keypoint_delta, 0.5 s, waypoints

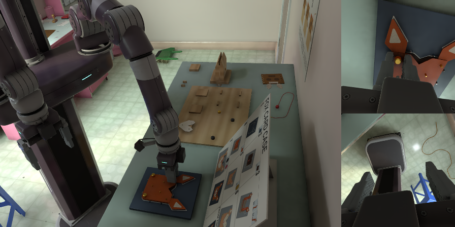R -382 525 589, 0 100 0, -66 0 -76, 94. L -72 712 644, 0 100 -1, -27 -1 -96, 19. Base. Camera 746, -6 59 81, 99 11 0

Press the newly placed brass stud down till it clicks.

R500500500500500500500500500 L500491500 B500500500
